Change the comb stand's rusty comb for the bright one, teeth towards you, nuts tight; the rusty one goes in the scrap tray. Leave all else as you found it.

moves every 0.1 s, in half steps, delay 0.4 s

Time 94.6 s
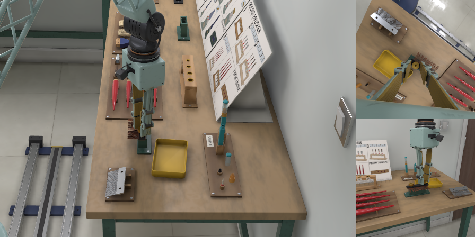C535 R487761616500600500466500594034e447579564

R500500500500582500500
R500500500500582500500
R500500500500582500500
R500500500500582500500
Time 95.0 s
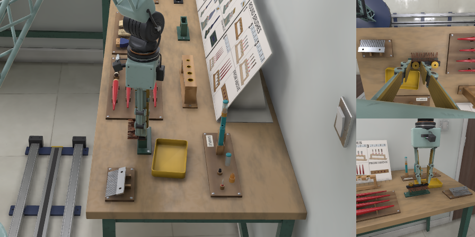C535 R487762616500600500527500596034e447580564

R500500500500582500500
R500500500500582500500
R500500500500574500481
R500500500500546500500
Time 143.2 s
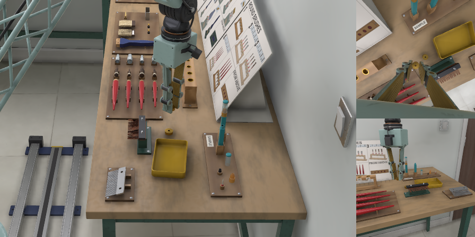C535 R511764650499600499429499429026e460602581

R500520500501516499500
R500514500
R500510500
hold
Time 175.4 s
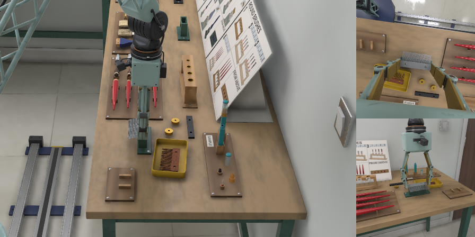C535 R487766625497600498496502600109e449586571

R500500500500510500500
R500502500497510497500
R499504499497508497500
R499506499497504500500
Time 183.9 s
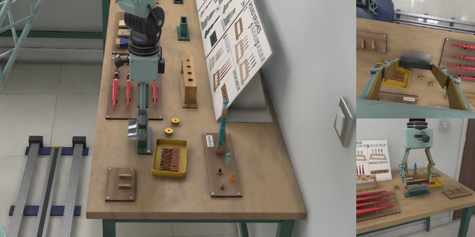C535 R487762625500600500496500600119e446582568

R500510500
R500510500
R500510500
R499510499
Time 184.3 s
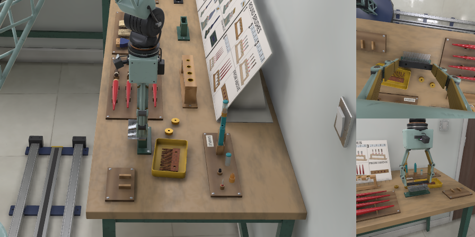C535 R487763625500600500497500600119e447583569

R499508499
R500506500
hold
hold
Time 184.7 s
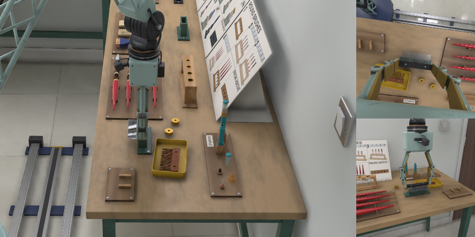C535 R487766625500600500497500600119e447585570

R500500500
hold
hold
hold
R500500500500500500510
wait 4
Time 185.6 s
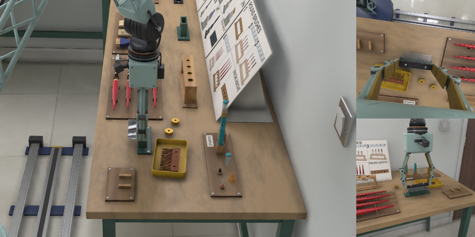C535 R487766625500600500497500600119e448585571

hold
R500496500
R500486500
R503474503500488500500
R511466509500460500500
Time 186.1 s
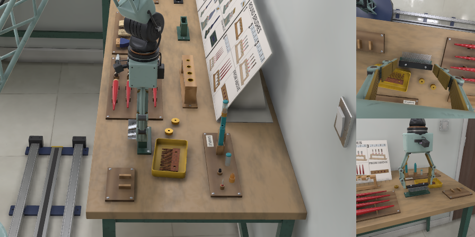C535 R487766625500600500497500600129e448585571

R522468521500438500500
R538478536500428500500
R549490548500426500460
R554498553500428500460
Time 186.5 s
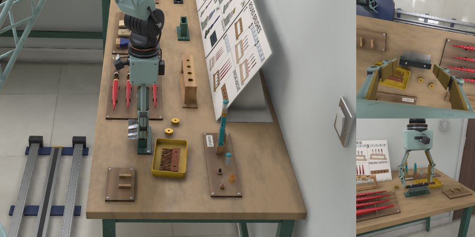C535 R488762626500600500484500599129e446583569

R554500553500428500460
R556506555501428499460
R553514552503428497460
R550526549503428497460
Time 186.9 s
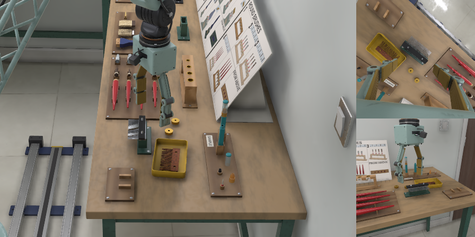C535 R497758635500600499435500576123e450587571

R543538542503428497462
R531546531503428497500
R518544516504428499500
R508536506504426499500
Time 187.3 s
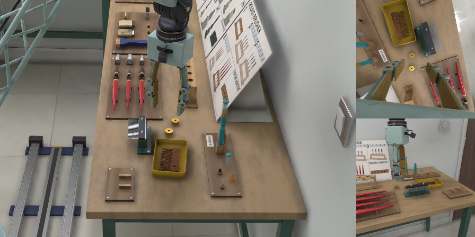C535 R509761646499600499405500530066e457596578

R503524500503438497500
R499510501503466497500
hold
hold
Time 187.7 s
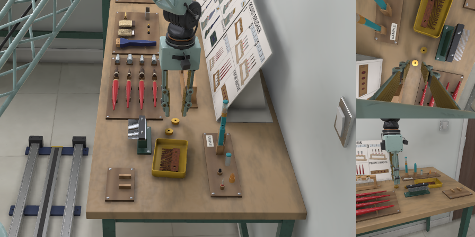C535 R514770651499600499403499476042e462605583

R500500500500502500500
hold
hold
R501512499
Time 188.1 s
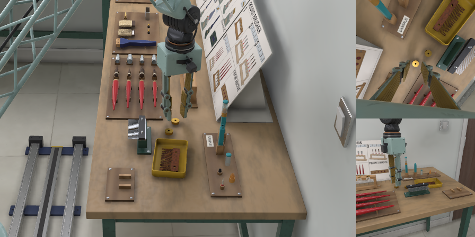C535 R513771651500600501408500462042e461605583

R501524499
R500526500
R500516500
R500510500
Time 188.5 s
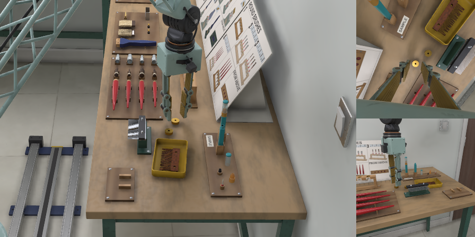C535 R513772651500600500407500462042e462605583

R500508500
R500506500
R500502500500500500473
hold
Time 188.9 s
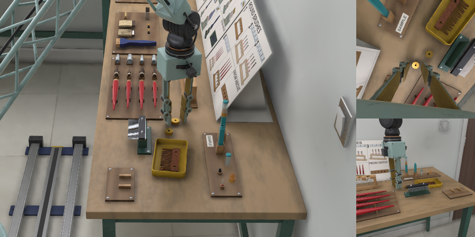C535 R514776651500600500407500462042e463608585

hold
hold
hold
hold
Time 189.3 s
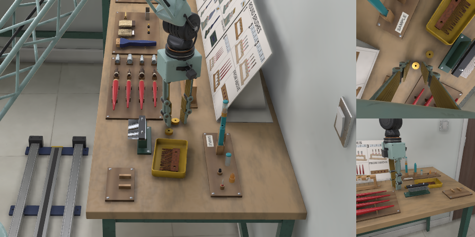C535 R513777651500600500407500462037e463608585

hold
hold
R500490500
R500476500500494500500
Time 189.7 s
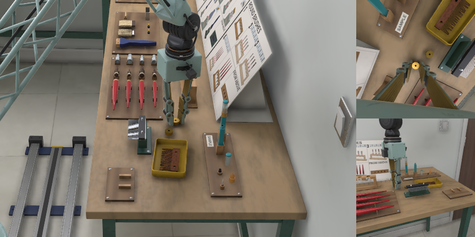C535 R513777651500600500407500462025e463608585

R499464499500470500500
R496458498500442500500
R490450495500430500500
R485444489499428499500
R474446483497428500500
R463452477499426501500
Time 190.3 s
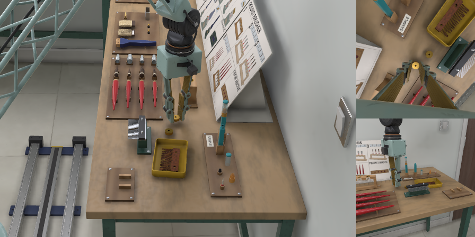C535 R513771651500600501414500448025e461604582

R453464472499426501500
R446478468499428501500
R444490465497428503500
R444496465497428503500
